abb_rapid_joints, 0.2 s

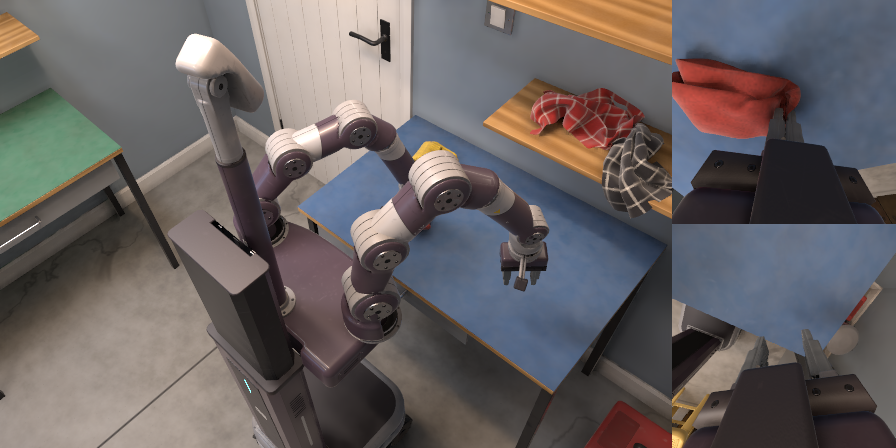R joints 31 9 22 110 8 33 -77, 378 -362 952, 14 1 -99, 63 -78 8, 50. L joints -27 41 25 90 -11 20 3, 446 8 784, 10 2 -99, -55 -83 -7, 5. Torso joints 662. Base. Camera -384 -659 2066, 41 51 -76, 70 -71 -9
T_ROB_R: MoveAbsJ [31.4,8.8,22.1,109.6,8.1,33.1,-77.1], vmax, fine, tool0;
T_ROB_R: g_MoveTo 49.6;
T_ROB_L: MoveAbsJ [-27.1,40.7,25.1,89.5,-10.9,20.4,3.4], vmax, fine, tool0;
T_ROB_L: g_MoveTo 5.2;
Set_torso [662.4];
Set_base [0.0,0.0,0.0];

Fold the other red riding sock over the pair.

T_ROB_L: MoveAbsJ [-28.2,40.6,25.7,89.9,-11.3,19.6,5.0], vmax, fine, tool0;
T_ROB_L: g_MoveTo 4.1;
Set_base [0.2,0.0,0.0];
